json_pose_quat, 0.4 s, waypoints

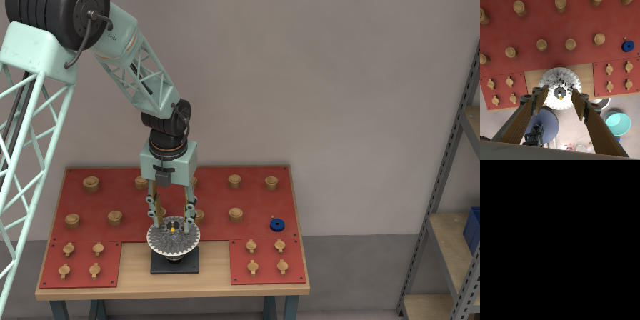R 628 -338 157, 0 0 -100, -26 -97 0, 65. Base. Camera -514 -428 1343, 76 -5 -65, -4 -100 3
{"arm": {"position": [0.628, -0.338, 0.157], "rotation": [0.000, 0.991, -0.130, 0.000], "gripper": 0.065}, "base": [0.000, 0.000, 0.000]}

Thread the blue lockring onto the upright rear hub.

{"arm": {"position": [0.637, -0.360, 0.192], "rotation": [0.001, 0.993, -0.117, 0.001], "gripper": 0.058}}
